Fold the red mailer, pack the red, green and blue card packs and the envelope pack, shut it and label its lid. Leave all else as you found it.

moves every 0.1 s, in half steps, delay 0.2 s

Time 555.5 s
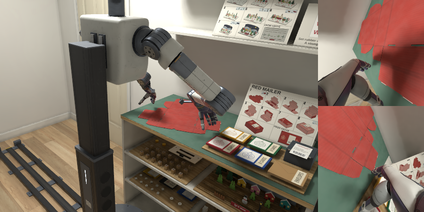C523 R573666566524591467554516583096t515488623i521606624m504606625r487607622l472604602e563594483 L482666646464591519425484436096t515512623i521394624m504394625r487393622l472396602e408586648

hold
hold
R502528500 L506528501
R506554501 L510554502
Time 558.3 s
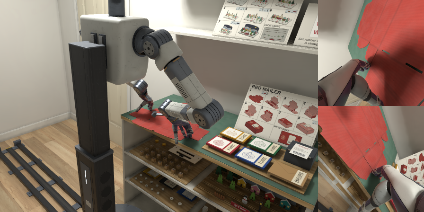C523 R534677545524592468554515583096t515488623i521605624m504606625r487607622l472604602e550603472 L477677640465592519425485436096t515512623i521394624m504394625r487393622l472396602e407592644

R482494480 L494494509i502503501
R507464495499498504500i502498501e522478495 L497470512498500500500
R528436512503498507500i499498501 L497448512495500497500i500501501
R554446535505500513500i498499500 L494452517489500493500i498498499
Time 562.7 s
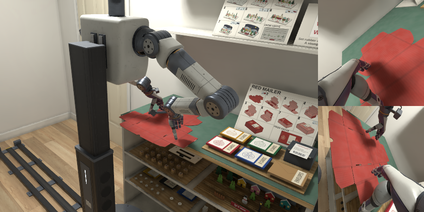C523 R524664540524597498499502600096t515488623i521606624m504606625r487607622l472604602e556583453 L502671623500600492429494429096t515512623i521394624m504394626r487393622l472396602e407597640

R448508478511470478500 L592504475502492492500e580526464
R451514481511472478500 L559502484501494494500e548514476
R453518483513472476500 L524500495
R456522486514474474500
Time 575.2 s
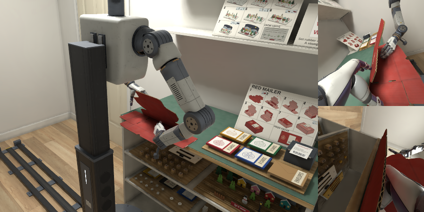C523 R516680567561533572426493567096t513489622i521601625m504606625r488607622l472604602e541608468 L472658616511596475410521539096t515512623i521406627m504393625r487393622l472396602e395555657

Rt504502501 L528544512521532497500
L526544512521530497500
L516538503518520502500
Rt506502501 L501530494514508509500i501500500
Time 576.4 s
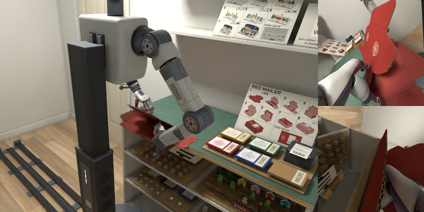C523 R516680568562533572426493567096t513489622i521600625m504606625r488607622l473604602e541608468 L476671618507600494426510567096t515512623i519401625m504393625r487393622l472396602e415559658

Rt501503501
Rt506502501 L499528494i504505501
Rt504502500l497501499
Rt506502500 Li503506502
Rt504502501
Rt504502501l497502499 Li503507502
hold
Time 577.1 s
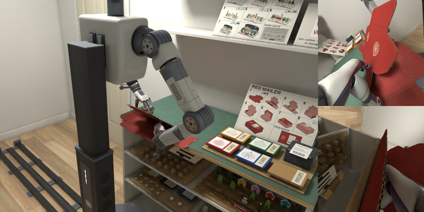C523 R516680568562533572426493567096t513490622i521600625m504606625r488607622l473603603e541608468 L477671618508600494426510566096t515512623i520402626m504393625r487393622l472396602e415559658

Rl496503498
Rt506502500 Li504507501
Rt504502501
Ri511489502
Rl496503498 Li504508502
hold
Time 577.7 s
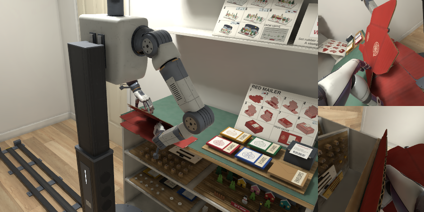C523 R516680568562532572426494567096t513490622i521600625m504606625r488607622l473604603e541608468 L477670617508600494426510566096t515512623i520402626m504393625r487393622l472396602e415559658

Rt506501500 Li503509502
Rt505502500l495504498 Li504508501
Rt506502500 Li504507501
Rt501502500 Li504505501
hold
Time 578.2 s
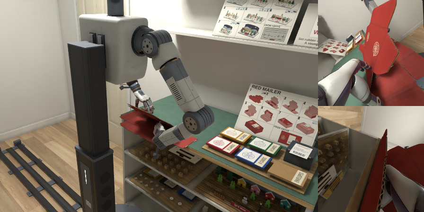C523 R516680568562533572426494567096t513490622i521600625m504606625r488607622l472604603e541608468 L477670617508600494426510566096t515512623i521403626m504393625r487393622l472396602e415559658

Li503506501
Rt507501501
Rl497501499
hold
Rt504501500l497500500
Rt504501500
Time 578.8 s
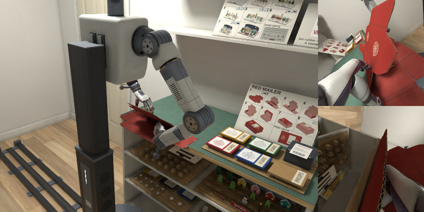C523 R516680567562533572426493567096t513491622i521600625m504606625r488607622l472606601e541608468 L477670617508600494426510566096t515512623i521402626m504393625r487393622l472396602e415559658

Rt505501501
Rt506501501
Rt505502501
Rt506502500l497500499
Rt505501500
Rt501502500
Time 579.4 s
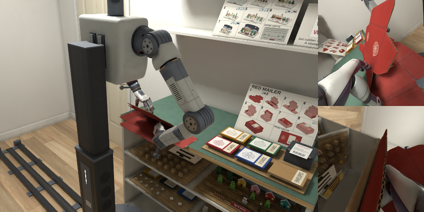C523 R516680568562532572426494567096t513490622i521600626m504606625r488607622l472605602e541608468 L477670617508600494426510566096t515512623i521402626m504393625r487393622l472396602e415559658

Rt505501501
Rt504502501
Rt501502501
Rt505502500
Rt504501500l497502498
Rt505501500l497502498
Rt504502500l497502498
Rt503502501l497502498
Rl497502498
Rl497503497
Rl497503497
Rt506501500l497503497
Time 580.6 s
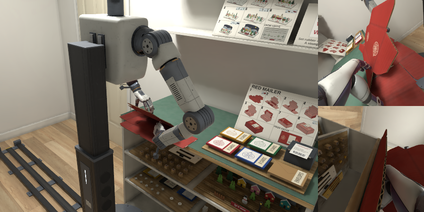C523 R516680568562533572426493567096t513490622i521600626m504606625r488607622l472604602e541608468 L477670617508600494426510566096t515512623i521402626m504393625r487393622l472396602e415559658

Rt505501500l497504497
Rt501502500l497504496
Rt504501501l497504496
Rt506501501l497504496
hold
Rt505501500i510490502l497504496
Rt505501500l497504496
Rl497504497
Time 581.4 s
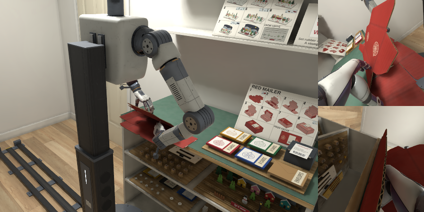C523 R516680568562533572426493567096t513490623i521600626m504606625r488607622l472606601e541608468 L477670617508600494426510566096t515512623i521402626m504393625r487393622l472396602e415559658

Rt501502500l497503497
Rt504501500l497503497
Rt506501501l497503497
Rt506501501
hold
Rl496503497
Rt505501500l496503497
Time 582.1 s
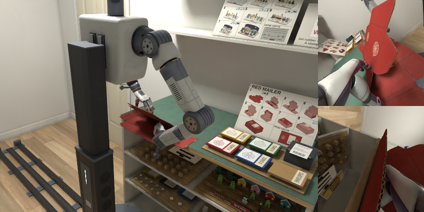C523 R516680567562533572426493567096t513491622i521600626m504606625r488607622l472606601e541608468 L477670617508600494426510566096t515512623i521402626m504393625r487393622l472396602e415559658

Rt501501500l496503497
Rt504501500l496503497 L495532493
Rt506501500l496503497
Rt505501500l496503497 Li503506502
Rt504501501l496502497
Rl496502497
Rt501501500l496502497 Li504507501
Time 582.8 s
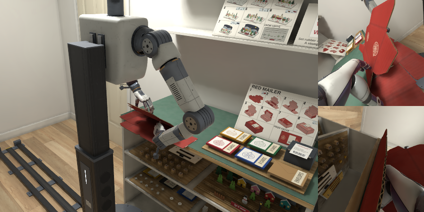C523 R516680567562533572426494567096t513491622i521600626m504606625r488607622l472606601e541608468 L477671617508599494426510566096t515512623i520402626m504393625r487393622l472396602e414559658

Rt505501500l496503497 Li504506501
Rt501501500l497503497
Rt504501501l497503497 Li504508502
Rt505501500l497503497
Rt502501500l497503497
Rt506501500l497503497 Li504505501
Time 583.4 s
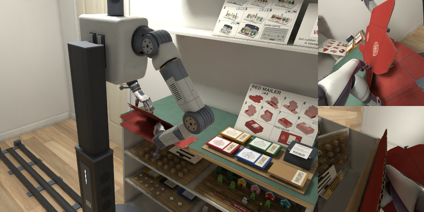C523 R516680567562533572426493567096t513491622i521600626m504606625r488607622l472606601e541608468 L477671617508599494426510566096t515512623i520402626m504393625r487393622l472396602e414559658

Rt501501500l497503497
Rt506501501l497503497 Li504504500
Rl497503497 Li504504501
Rl497503497 Li504505501
Rl497503497 Li504507502
Rt505501500l497503497 Li504506501
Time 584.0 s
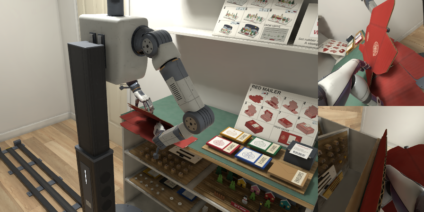C523 R516680567562533572426493567096t513491623i521600626m504606625r488607622l472606601e541608468 L477671618508599494426510566096t515512623i521402626m504393625r487393622l472396602e414559658

Rt503501500l497503497 L498524498
Rt505501500l497503497 L504498517508500510500i504504501
Rt501501500l497503497 L510470539507500508500i504505501
Rl498502498 L514446558505502505500i502507502
Rt506501500i509490502l501499500 L511436568502502502500i501504501e496432507
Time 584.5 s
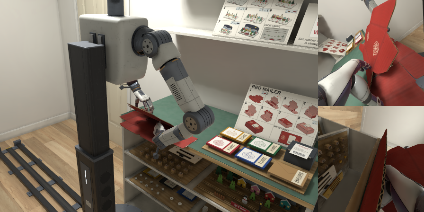C523 R516680567562533572426493567096t513491622i521600626m504606625r488607622l471606601e541608468 L477670619507600494425509566096t515512623i522400625m504393625r487393622l472396602e415558659

Rl502499501 L504440575i500501501e483444504
Rt506500501 L499448580i499491498e471456502
L498452584i497489497e467470503
R502512490t501501500 L489458577i497491497e455484498
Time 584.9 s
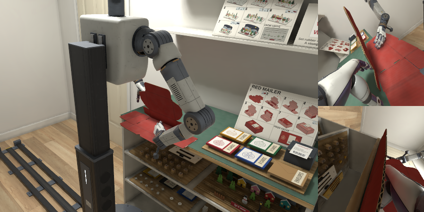C523 R516680567562533572426493567096t513491622i521601626m504606625r488607622l472604603e541608468 L478658632506600495426507567096t515512623i525406627m504393625r487393622l472396602e414546660

R487484483t505501500 L455468555i498495498e424496493
R466462470t505501500e498488481 L423480524e399504486
R437466453t498498500i506493501e484490460 L413494475e394512478
R418482443t498497500i497507499 L427506432e413520476
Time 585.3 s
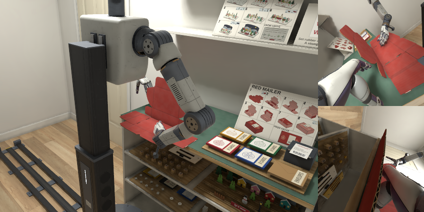C523 R516678567562534571426494567095t515492623i525597626m504606625r488607622l472605602e541607467 L474650646505600495426507567096t515512623i521398625m504393625r487393622l472396602e404542659

R412496437t498496500i493513497 L457514408e446518484
R415500440t499498500i492513497 L493516404502500502500e485518495
R417502442t501499500 L535520409503500505500e537522510
R418506443t500499500i497503499 L563520418e581514522
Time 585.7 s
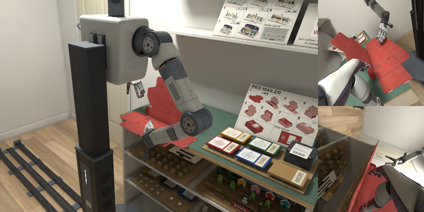C523 R501674556562535570426497567096t515489623i527598626m504606625r488607622l472605602e537606459 L460650636505600496426507567096t515512623i521398625m504393625r487393622l472396602e386544655

R420524454 L575520420502500502500e621506525
R430540466 L570518425503500503500e643488520
R453542483 L553514444e623486509
R478536497 L533508464e571494502
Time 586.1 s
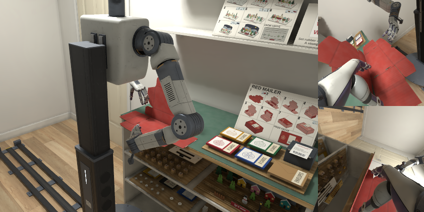C523 R484675544562535570426497567096t515487623i521605624m504606625r488607622l472605602e527609456 L470654619503600498426504567096t515512623i521398625m504393625r487393622l472396602e400547659

R490532506 L522508476500498502500e523516497
R492530508 L519508478e498536498
R490530506 L521508478e486546497
R490530506 L521508478502500500500
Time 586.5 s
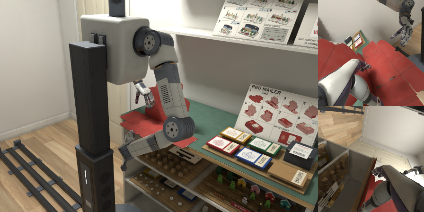C523 R477683543562534571426497567096t515487623i521605624m504606625r488607622l472605602e520613459 L478655610502600498426502567096t515512623i521398625m504393625r487393622l472396602e418546660

R488540508 L526518475502500500500e488562491
R483566513 L534548469502500500500e494592482
R482574516 L531576470e498612471
R487546511 L518598482e498608465
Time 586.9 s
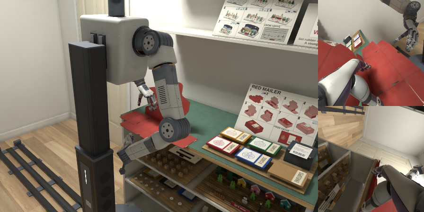C523 R475690544562534571426497567096t515487623i521605624m504606625r488607622l472605602e517617463 L483658605501600499426501567096t515512623i521398625m504393625r487393622l472396602e416556659

R495516503 L505594495e494590464
L500568500e494560474
L500538500e495534485
L500528500502500500500e497524487
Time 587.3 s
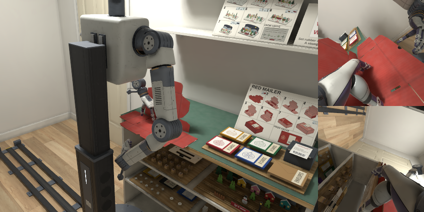C523 R473699546562534571426497567096t515487623i521605624m504606625r488607622l472605602e510621470 L487675601500600499426500567096t515512623i521398625m504393625r487393622l472396602e416577653

L498526502e498520489
hold
Li500496499
L497522503i500495498m499497502
